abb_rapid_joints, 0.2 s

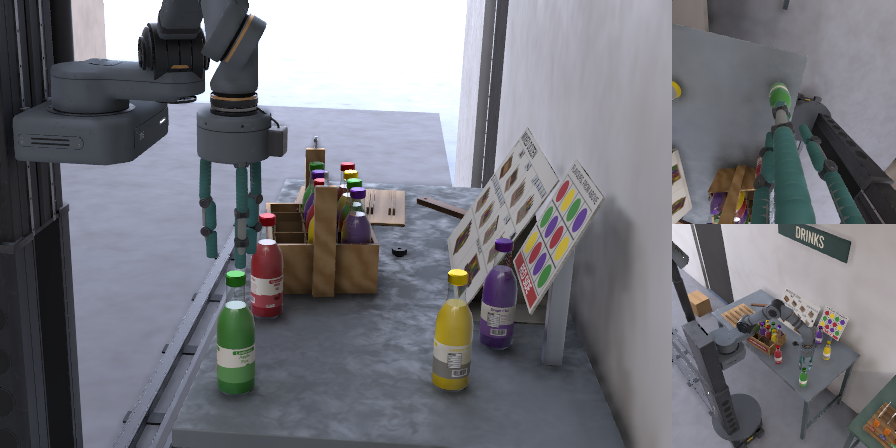R joints 4 60 41 88 -16 61 -46, 401 -380 213, -1 1 -100, -56 -83 -1, 50. Torso joints 821. Base. Camera 660 -1590 660, -9 95 -31, 99 11 3
MoveAbsJ [3.5,60.1,40.5,87.8,-16.5,61.4,-46.2], vmax, fine, tool0;
g_MoveTo 49.9;
Set_torso [821.1];
Set_base [0.0,0.0,0.0];

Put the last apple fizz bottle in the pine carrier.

MoveAbsJ [3.4,60.3,40.8,87.9,-16.1,60.4,-46.1], vmax, fine, tool0;
